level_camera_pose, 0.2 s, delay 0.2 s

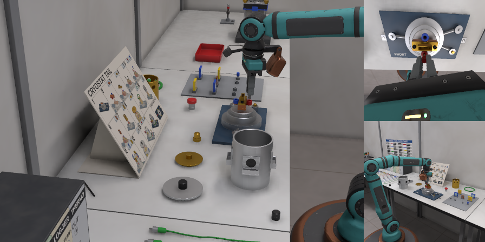R 237 693 1676, 0 100 1, -8 -1 100, 11. Camera 827, 0 44 90, 100 -1 0
R559673669500600501492499600011

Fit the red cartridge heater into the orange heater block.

R560678669500600501492499600000
